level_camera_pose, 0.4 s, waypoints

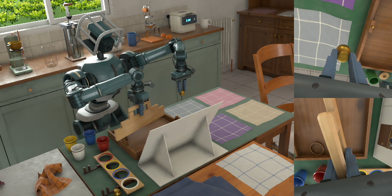R -99 704 1400, 0 100 0, 71 0 -71, 12. L 143 702 1650, 0 100 1, -85 0 -53, 22. Base. Camera 901, -4 41 91, 100 9 0
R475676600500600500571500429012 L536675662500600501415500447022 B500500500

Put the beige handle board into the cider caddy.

R484677611500600500555500417001 L536675663500600500415500447000
